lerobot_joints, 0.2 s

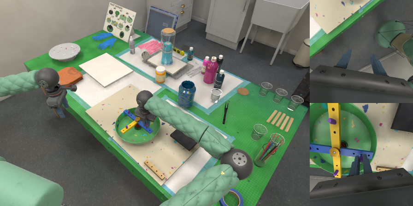R joints 100 38 -92 112 98 -91 74, 697 -74 144, 0 0 -100, 0 -100 0, 11. L joints 114 66 -81 132 119 -105 4, 497 280 317, 0 -1 -100, -92 -39 0, 57. Torso joints 477. Base. Camera 63 -401 1061, 64 28 -72, 39 -92 0
{"right_j1.pos": 100.0, "right_j2.pos": 37.7, "right_j3.pos": -91.9, "right_j4.pos": 111.6, "right_j5.pos": 98.3, "right_j6.pos": -91.0, "right_j7.pos": 73.9, "right_grip.pos": 10, "left_j1.pos": 114.4, "left_j2.pos": 65.5, "left_j3.pos": -81.0, "left_j4.pos": 131.8, "left_j5.pos": 118.7, "left_j6.pos": -105.2, "left_j7.pos": 4.2, "left_grip.pos": 52, "t1.pos": 476.8, "forward.pos": 0.0, "left.pos": 0.0, "turn_left.pos": 0.0}

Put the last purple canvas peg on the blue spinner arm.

{"right_j1.pos": 99.7, "right_j2.pos": 37.7, "right_j3.pos": -92.1, "right_j4.pos": 111.7, "right_j5.pos": 98.0, "right_j6.pos": -90.8, "right_j7.pos": 73.9, "right_grip.pos": 0, "left_j1.pos": 114.4, "left_j2.pos": 65.5, "left_j3.pos": -81.0, "left_j4.pos": 131.8, "left_j5.pos": 118.7, "left_j6.pos": -105.2, "left_j7.pos": 4.2, "left_grip.pos": 52, "t1.pos": 476.9, "forward.pos": 0.1, "left.pos": 0.0, "turn_left.pos": 0.0}
